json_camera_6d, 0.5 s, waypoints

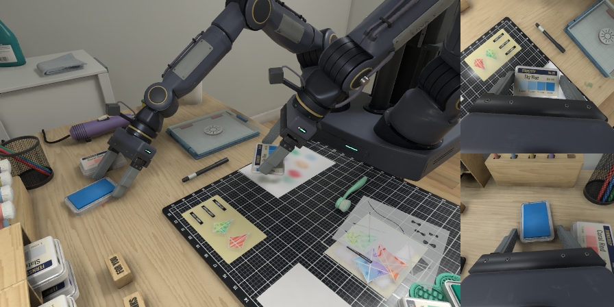R -274 66 650, -51 85 -12, -72 -35 59, 83. L 77 -1 606, -52 66 53, 16 -54 83, 95. Camera 417, -3 -84 -54
{"right": {"position": [-0.274, 0.066, 0.650], "rotation": [-0.459, -0.393, -0.797, -0.725, -0.353, 0.592], "gripper": 0.083}, "left": {"position": [0.077, -0.001, 0.606], "rotation": [-0.838, -0.516, -0.180, 0.156, -0.541, 0.827], "gripper": 0.095}}

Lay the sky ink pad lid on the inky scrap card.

{"right": {"position": [-0.273, 0.064, 0.650], "rotation": [-0.455, -0.395, -0.798, -0.730, -0.348, 0.588], "gripper": 0.083}, "left": {"position": [0.131, -0.014, 0.673], "rotation": [-0.852, -0.449, -0.270, 0.019, -0.542, 0.840], "gripper": 0.085}}
